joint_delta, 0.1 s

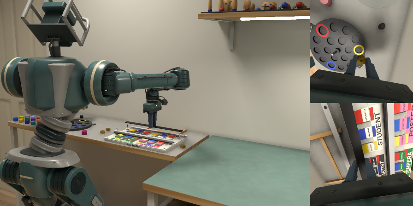R joints 92 49 -104 100 -90 78 -32, 469 -239 67, 0 0 -100, -99 13 0, 23. L joints 81 37 -80 68 82 -92 100, 575 263 99, 0 0 -100, 93 -36 0, 25. Torso joints 361. Base. Camera -1063 -906 514, 90 38 -19, 39 -92 1

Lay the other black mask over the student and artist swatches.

R488497496496491489502493 L500500500500500500500475 B500500500
